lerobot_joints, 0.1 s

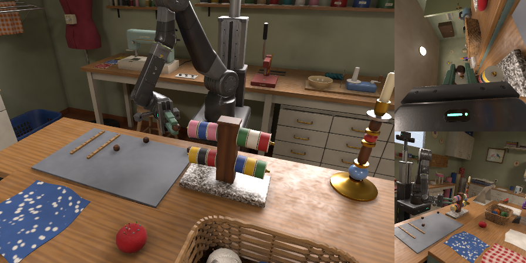R joints 34 42 106 105 83 123, 531 -39 181, 77 63 4, 0 5 -100, 23. Torso joints 406. Base. Camera 1212 255 570, -84 -27 -48, -31 95 0
{"j1.pos": 34.0, "j2.pos": 42.1, "j3.pos": 105.8, "j4.pos": 105.5, "j5.pos": 82.9, "j6.pos": 122.8, "grip.pos": 21, "t1.pos": 406.3, "forward.pos": 0.0, "left.pos": 0.0, "turn_left.pos": 0.0}

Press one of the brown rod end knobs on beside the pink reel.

{"j1.pos": 33.7, "j2.pos": 41.6, "j3.pos": 107.5, "j4.pos": 105.8, "j5.pos": 83.1, "j6.pos": 121.6, "grip.pos": 0, "t1.pos": 406.3, "forward.pos": 0.0, "left.pos": -0.1, "turn_left.pos": 0.0}
